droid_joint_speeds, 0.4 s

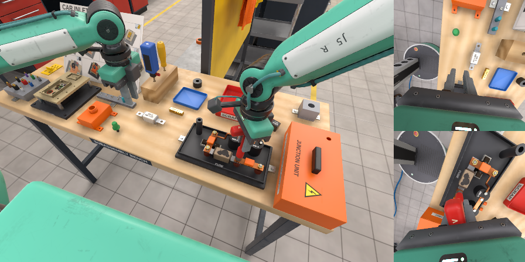R joints 140 -4 -140 113 -37 39 124, 458 5 125, 0 -1 -100, 86 52 0, 21. L joints 96 70 -87 119 96 -96 -44, 483 354 169, 0 0 -100, 100 -6 0, 18. Torso joints 659. Base. Camera 127 28 545, 60 20 -77, 32 -95 0

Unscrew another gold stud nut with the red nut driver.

[-0.32, 0.32, 0.35, -0.01, -0.64, 0.35, -1.71, 1.00, 0.00, 0.01, 0.00, 0.00, 0.00, 0.00, 0.00, 0.83, 0.000, 0.000, 0.000, 0.000]
